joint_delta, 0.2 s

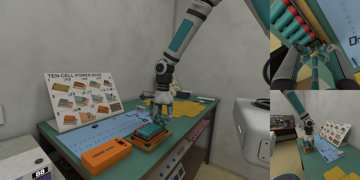R joints 9 18 131 4 31 85, 440 -53 57, 0 4 -100, -14 -99 -4, 16, tips 0 -18 143, 23 -6 146, 9 12 143, -8 11 142, -24 -6 146. Torso joints 647. Base. Camera 221 526 305, 53 -83 -16, -84 -54 3

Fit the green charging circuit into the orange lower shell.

R518503502555495434499t500500500i491501496m499500500r501499500l509501496 B500500500
